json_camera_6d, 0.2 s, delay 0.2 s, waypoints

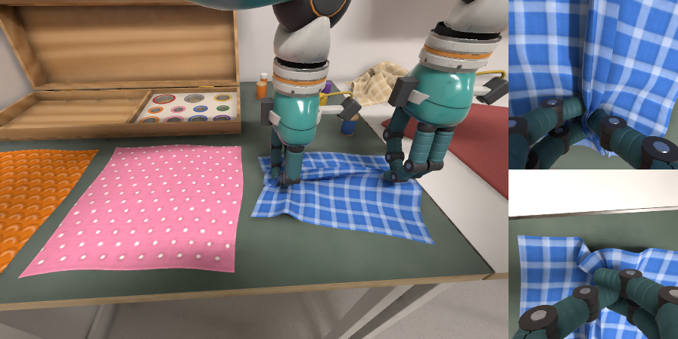R 213 -6 339, 1 74 67, 5 67 -74, 0, tips 0 12 139, 12 8 142, -12 16 145. L 49 14 353, -1 74 67, 6 67 -74, 0, tips 0 3 146, 12 -13 146, -12 -10 147. Base. Head -3 42. Camera 264, 0 -74 -67
{"right": {"position": [0.213, -0.006, 0.339], "rotation": [0.999, -0.045, 0.028, 0.051, 0.670, -0.740], "gripper": 0.000, "thumb": [0.000, 0.012, 0.139], "index": [0.012, 0.008, 0.142], "middle": [-0.012, 0.016, 0.145]}, "left": {"position": [0.049, 0.014, 0.353], "rotation": [0.998, -0.035, 0.052, 0.062, 0.671, -0.739], "gripper": 0.000, "thumb": [0.000, 0.003, 0.146], "index": [0.012, -0.013, 0.146], "middle": [-0.012, -0.010, 0.147]}, "base": [0.000, 0.000, 0.000], "head": [-0.053, 0.733]}

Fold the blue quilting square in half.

{"right": {"position": [0.213, -0.005, 0.341], "rotation": [0.999, -0.045, 0.028, 0.051, 0.670, -0.740], "gripper": 0.000, "thumb": [0.000, 0.021, 0.132], "index": [0.012, 0.003, 0.140], "middle": [-0.012, 0.003, 0.139]}, "left": {"position": [0.049, 0.014, 0.354], "rotation": [0.998, -0.043, 0.049, 0.065, 0.671, -0.738], "gripper": 0.000, "thumb": [0.000, -0.003, 0.143], "index": [0.012, -0.010, 0.145], "middle": [-0.012, -0.002, 0.145]}, "base": [-0.001, 0.000, 0.000], "head": [-0.053, 0.733]}
